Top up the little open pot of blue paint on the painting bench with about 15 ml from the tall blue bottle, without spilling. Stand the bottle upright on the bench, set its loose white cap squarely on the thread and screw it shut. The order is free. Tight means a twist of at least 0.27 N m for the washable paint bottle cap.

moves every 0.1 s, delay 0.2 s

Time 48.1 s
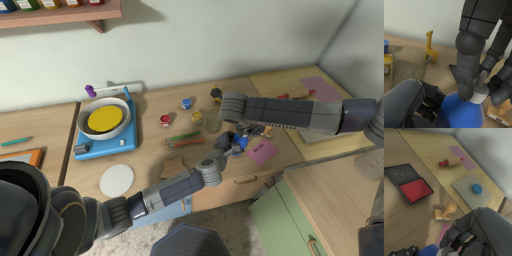C553 R548630344500600501583499556019t508529623i522562625m503566626r488559622l472561610e593557298 L547650343578557527531503405048t515484624i522421625m503422626r489426622l473428609e445631270

R500500499500510500500 L497501500500498500500
R500500499500507500500
R500500499500505500500 L498501501
Lt505463489r500505499
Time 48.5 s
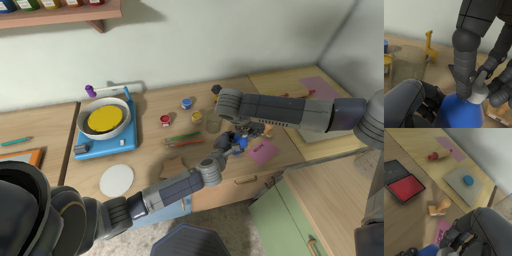C553 R548630344500600500590500544019t506530623i522561624m503566626r488559622l472561610e591559300 L547650343578557526530503405048t515484624i522421626m504422626r489426622l473428609e445631270

hold
Rm501479490
hold
hold
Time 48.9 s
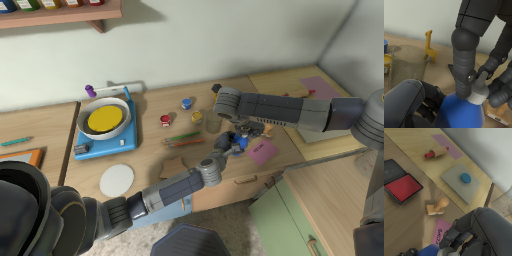C553 R548630344501600500591499542019t508530623i522561624m503567626r488559622l472561610e590559300 L547650343578557526530503405048t515484624i522422626m504422626r488426622l473428609e445631270

hold
hold
Rt521540480m501482492 Lt506465490i498520496m500513497
Rt512520494i499492497m501490496 L497502501t503482497i499509499m500506499r500502499
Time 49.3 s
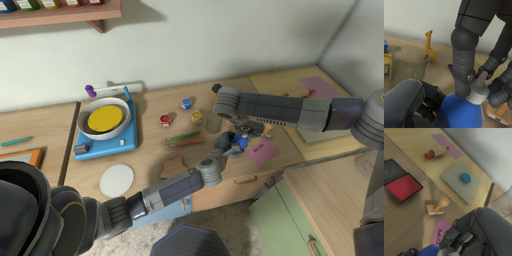C553 R548630344500600500591499542019t508530623i522561624m503567626r488559622l472561610e590559300 L547650343578557526530503405048t515484624i522422626m504422626r488426622l473428609e445631270

Rt500499500i500501500m500499500 Lt499500500i501500500m500499500r500499500
Rt500498500i500502500m499501500r500502500l500502500 Lt500501500i501498500m500498500r500498500l500498500
Rt503498500i500503500m499503500r500504500l500504500 Lt500502500i500497500m500497500r500497500l500496500
Rt504497500i500504500m500504500r500505500l500505500 Lt499502500i500496500m500496500r500496500l500495500
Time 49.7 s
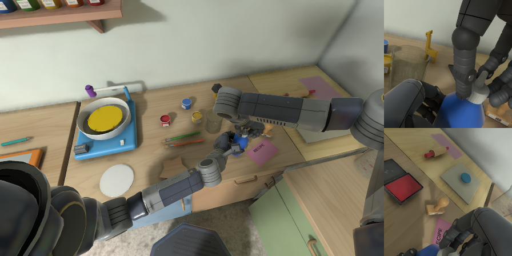C553 R548630344500600500591499541020t504529623i522561624m504567626r488559622l472561610e590559300 L547650343578557527530503405050t515486624i522421626m504421626r488426621l473428609e445631270

Rt505491501i500510501m500508500r500510500l500510500 Lt499508500i499492500m500492500r500490500l500487500
Rt505485501i500521501m500515499r500516500l499516500 L500499500t499516499i499485499m500486499r500483500l500481498
Rt505482501i498526500m500517499r500521500l500522499 Lt499521499i499480499m500480499r500477500l500479494
Rt504487501i499514500m501510500r500517500 Lt500514499m500486499l500486494
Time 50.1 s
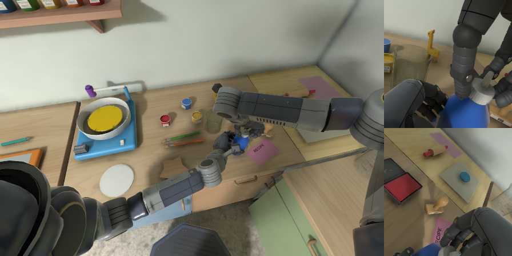C553 R548630344500600500592500540031t508524623i523567625m503573626r488566622l472568610e590559300 L547651343577557528532503405061t515491624i522416626m504416626r488420622l473420610e446631270

Ri499503500m501503500l501508499 Li500495500r499491500
Rt502498500 Lt501500500
Ll499496498
hold
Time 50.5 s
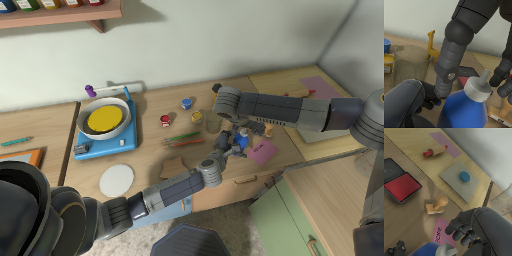C553 R548630344500600500592500540067t514506625i521589625m504588626r488587622l472589609e590559300 L547651343577557528532503405096t515510623i521396625m504397625r488397622l473401605e446631270

hold
hold
R500498499
R500493499e500494501
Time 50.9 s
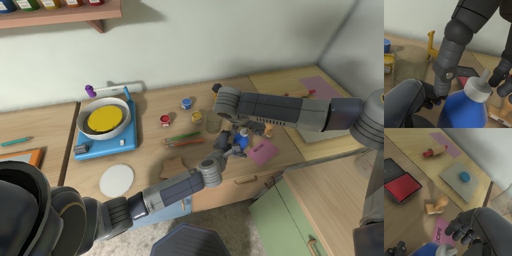C553 R548630344500600500592500540066t515506624i521587625m504588625r488588622l472590609e590559300 L547651343577557528532503405096t515510624i521397625m504397625r487396622l472399604e446631270

R499487499e502490499
R501482498500499500500e503489498 L499499499
R504477498501498499500e506486496 L498498499
R509474497502495497500 L495496497
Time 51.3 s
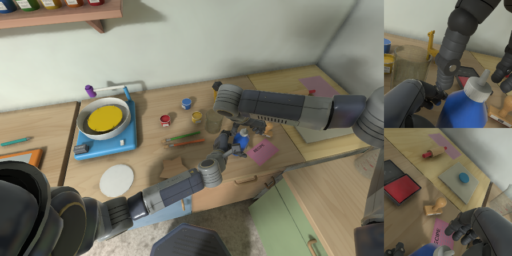C553 R548627344500600500592500540066t515506624i521587625m504588625r488588622l472590609e590557300 L547651343577557528532503405096t515510624i521397625m504397625r487396622l472399604e446631270

R515473495502492496500 L491493496
R520474493503490495500 L486490494
R522477493503489494500 L483487492
R519482494503490494500e516482484 L480485491
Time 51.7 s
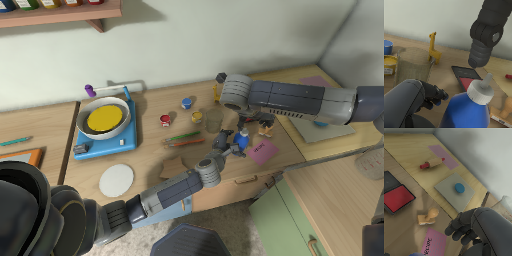C553 R552616343504600503588495547066t515506624i521587625m504588625r488588622l472590609e595550296 L545649342577557528532503405096t515510624i521397625m504397625r487396622l472399604e445632266

R513488496502493496500e511486488 L477482491
R507494498501496498500 L475480491
R502498499 L474482491
L478486492
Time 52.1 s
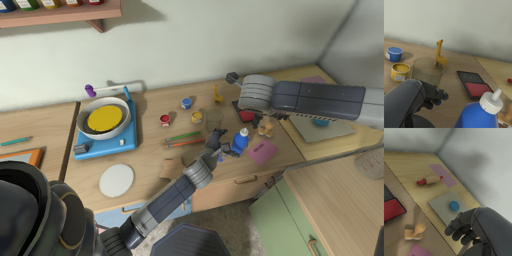C553 R560608341511599508580487559066t515506624i521587625m504588625r488588622l472590609e602542290 L536642339577557528532503405096t515510624i521397625m504397625r487396622l472399604e449633247

L485490495
L492495497
L497498498
hold
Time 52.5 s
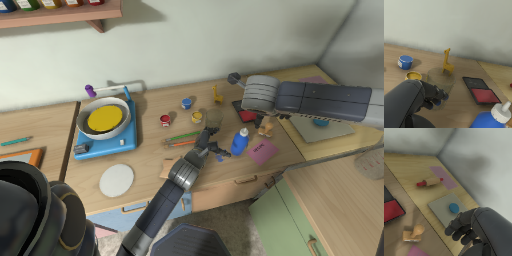C552 R561608341511599508579486560066t515506624i521587625m504588625r488588622l472590609e603542289 L527636336577557528532503405096t515510624i521397625m504397625r487396622l472399604e454630233

hold
hold
hold
hold
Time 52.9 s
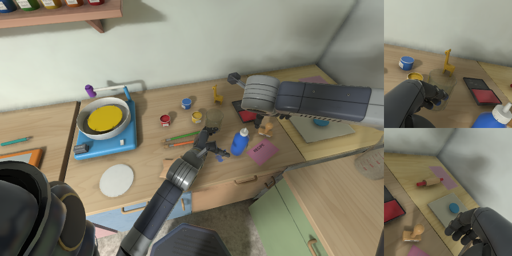C553 R561608341511599508579486559066t515506624i521587625m504588625r488588622l472590609e602542289 L526636336577557528532503405096t515510624i521397625m504397625r487396622l472399604e454630232

hold
hold
hold
hold
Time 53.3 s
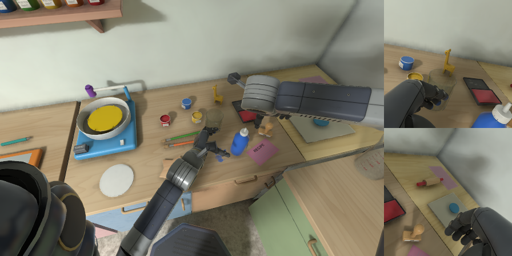C553 R561608341511599508579486559066t515506624i521587625m504588625r488588622l472590609e603542289 L526636336577557528532503405096t515510624i521397625m504397625r487396622l472399604e454630232

hold
hold
hold
hold
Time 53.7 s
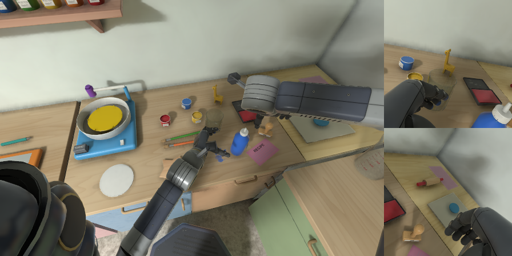C553 R561608341511599508579486559066t515506624i521587625m504588625r488588622l472590609e603542289 L526636336577557528532503405096t515510624i521397625m504397625r487396622l472399604e454630232

hold
hold
hold
hold
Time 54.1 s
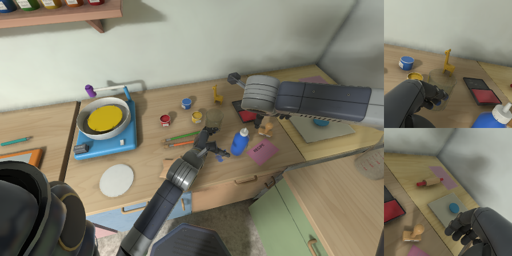C553 R561608341511599508579486559066t515506624i521587625m504588625r488588622l472590609e603542289 L526636336577557528532503405096t515510624i521397625m504397625r487396622l472399604e454630232

done
